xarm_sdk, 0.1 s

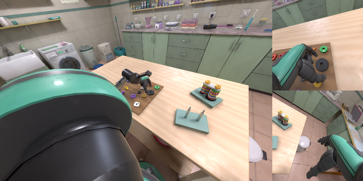R 417 -107 1144, 0 0 -100, 100 0 0, 96, tips 15 -12 123, 21 106 124, 4 106 125, -13 107 122, -28 104 102. L 416 444 854, 20 -28 -94, -82 -58 0, 43, tips 15 -7 125, 15 -87 125, 6 -44 74, -10 -41 66, -22 -39 60. Base. Head 56 38. Camera 108 71 1291, 35 65 -67, 82 -56 -11
right.set_servo_cartesian([416.8, -107.0, 1143.7, -180.0, -0.1, 90.0])
right.set_gripper_position(850)
right.move_thumb(15.0, -12.0, 123.1)
right.move_index(21.1, 105.6, 124.2)
right.move_middle(4.0, 106.3, 125.3)
right.move_ring(-12.5, 106.7, 121.6)
right.move_little(-28.1, 104.4, 102.2)
left.set_servo_cartesian([416.3, 443.8, 853.7, -179.7, -20.1, -54.7])
left.set_gripper_position(382)
left.move_thumb(15.3, -6.9, 124.6)
left.move_index(14.7, -86.7, 125.3)
left.move_middle(6.2, -43.6, 74.3)
left.move_ring(-10.0, -40.6, 66.1)
left.move_little(-21.6, -39.0, 59.9)
base.move(0.0, 0.0, 0.0)
head.move(55.8, 38.2)

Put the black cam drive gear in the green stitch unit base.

right.set_servo_cartesian([416.9, -107.2, 1143.7, -180.0, -0.1, 90.0])
right.move_thumb(14.9, -12.0, 123.1)
left.set_servo_cartesian([420.8, 443.2, 846.4, -179.7, -20.1, -54.7])
left.move_thumb(15.2, -7.1, 124.7)
left.move_index(15.3, -86.2, 125.6)
left.move_middle(6.2, -43.6, 74.6)
left.move_ring(-10.1, -40.9, 66.1)
left.move_little(-21.4, -39.0, 60.0)
base.move(0.0, -0.1, 0.0)
